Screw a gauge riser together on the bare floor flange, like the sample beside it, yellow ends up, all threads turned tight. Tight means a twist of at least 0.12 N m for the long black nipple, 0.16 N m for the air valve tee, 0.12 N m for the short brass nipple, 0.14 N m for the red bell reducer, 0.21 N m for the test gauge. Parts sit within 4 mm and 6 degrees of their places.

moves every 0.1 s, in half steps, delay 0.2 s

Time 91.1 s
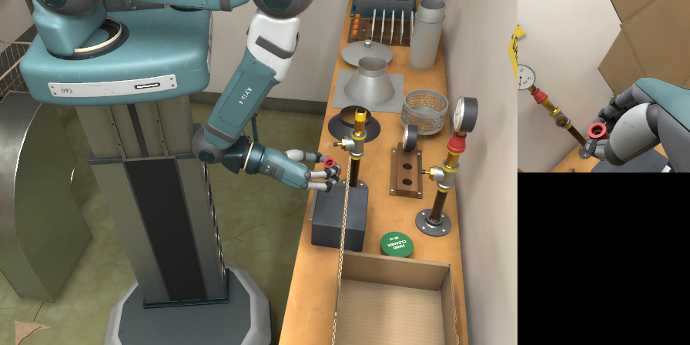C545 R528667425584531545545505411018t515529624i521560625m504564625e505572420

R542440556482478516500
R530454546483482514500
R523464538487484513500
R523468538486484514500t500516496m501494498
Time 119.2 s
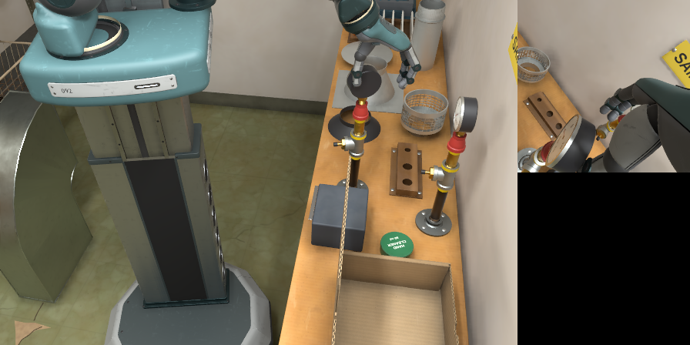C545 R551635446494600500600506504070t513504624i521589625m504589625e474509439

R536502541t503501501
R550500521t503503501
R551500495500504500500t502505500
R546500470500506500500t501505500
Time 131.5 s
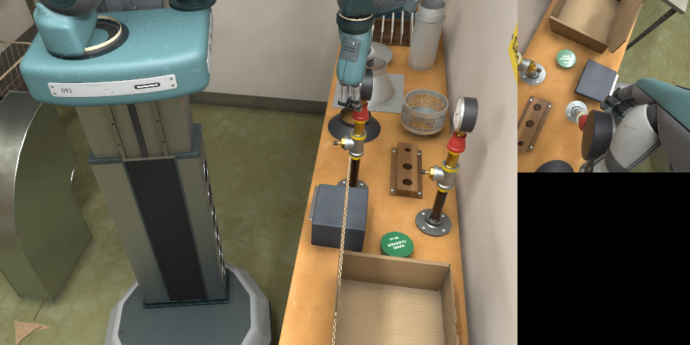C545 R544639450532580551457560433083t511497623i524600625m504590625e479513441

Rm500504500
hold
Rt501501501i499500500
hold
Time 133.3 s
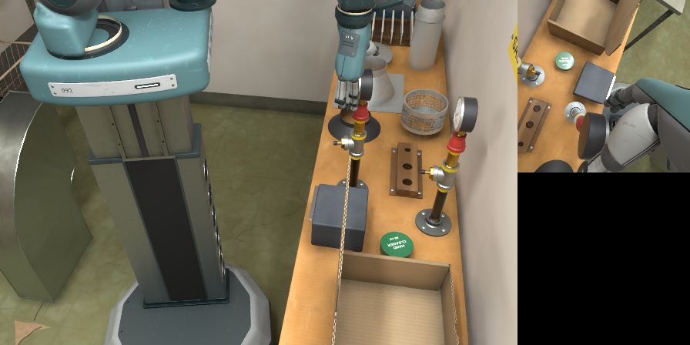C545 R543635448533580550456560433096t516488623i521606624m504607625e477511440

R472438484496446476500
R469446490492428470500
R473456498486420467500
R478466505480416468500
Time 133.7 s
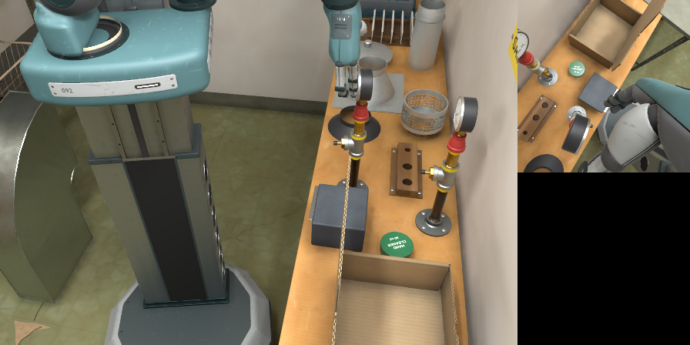C545 R538622444528577558485563424096t516488623i521606624m504607625e465502437

R481472510474416468500
R480474512470416467500
R480476515464416468500
R480480517463424469500
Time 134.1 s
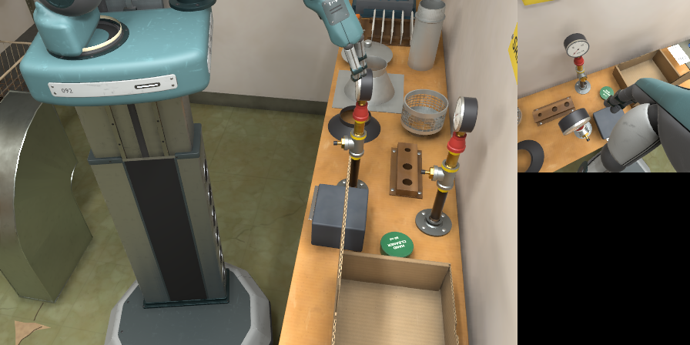C545 R532615445510582556548545425096t516488623i521606624m504607625e451496436

R483486517465436473500
R488490514473452480500
R491494511480468486500
R495496506490484494500
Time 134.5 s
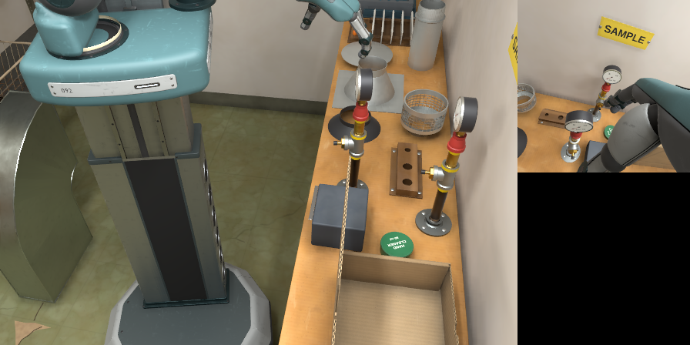C545 R528612448504593536588513455096t516488623i521606624m504607625e442493437

hold
R500500503500500500500
hold
hold
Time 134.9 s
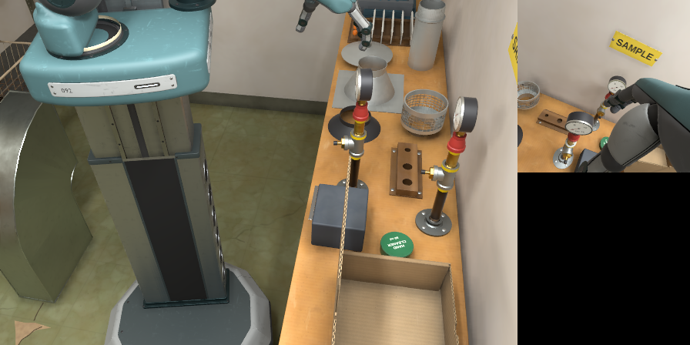C545 R527611448505595530593507464096t516488623i521606624m504607625e440492437

hold
hold
hold
hold
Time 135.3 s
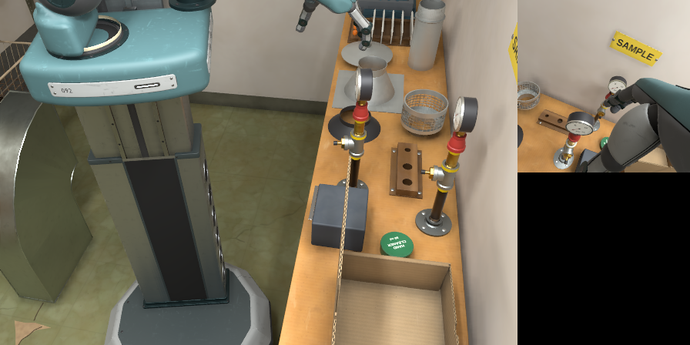C545 R527611448505595530593507464096t516488623i521606624m504607625e440492437

hold
hold
hold
hold
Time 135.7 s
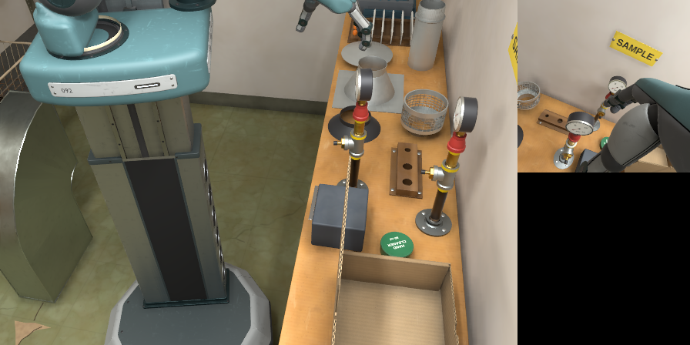C545 R527611448505595530593507464096t516488623i521606624m504607625e440492437

done
